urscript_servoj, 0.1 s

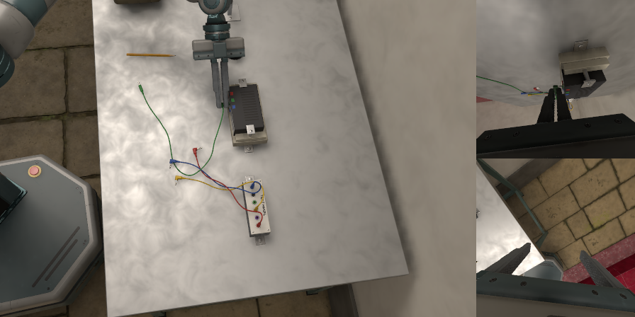R joints 105 17 -90 71 -78 99 -125, 693 -76 213, 0 0 -100, 0 -100 0, 128. L joints 105 102 -114 99 135 -55 -71, 483 554 65, 51 -60 -61, 76 65 0, 7. Torso joints 591. Camera 748 30 1179, -12 35 -93, 85 53 8
servoj([1.8322, 0.2943, -1.5671, 1.2433, -1.3588, 1.7248, -2.1751]) # right
rq_move(0) # right
servoj([1.8360, 1.7768, -1.9881, 1.7294, 2.3483, -0.9555, -1.2446]) # left
rq_move(242) # left
set_torso([0.591])

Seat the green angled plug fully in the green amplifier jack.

servoj([1.8317, 0.2927, -1.5675, 1.2401, -1.3590, 1.7251, -2.1765]) # right
servoj([1.8375, 1.7649, -1.9947, 1.7094, 2.3591, -0.9550, -1.2586]) # left
rq_move(255) # left
